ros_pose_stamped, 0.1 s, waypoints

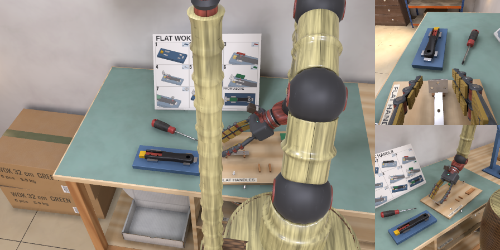R 427 200 71, -10 79 -61, 99 13 0, 64. Camera -504 127 1080, 70 15 -70, 15 -99 -6
pose: {position: {x: 0.4266, y: 0.1997, z: 0.0705}, orientation: {x: -0.591, y: -0.674, z: -0.292, w: 0.333}}
gripper: {position: 0.0639}

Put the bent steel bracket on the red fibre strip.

pose: {position: {x: 0.4279, y: 0.2008, z: 0.0487}, orientation: {x: -0.589, y: -0.675, z: -0.291, w: 0.336}}
